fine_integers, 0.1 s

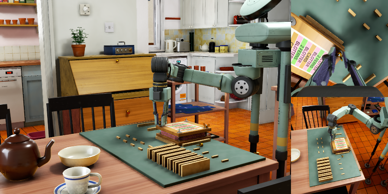R 665 108 839, 0 0 -100, 86 -51 0, 21. Base. Camera 946 1600 1199, -14 -98 -16, -99 15 -2
66538,10794,83881,27293,15506,48,2126,0,0,0

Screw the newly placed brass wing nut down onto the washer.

66538,10793,83831,28762,12567,43,31,7,2,2
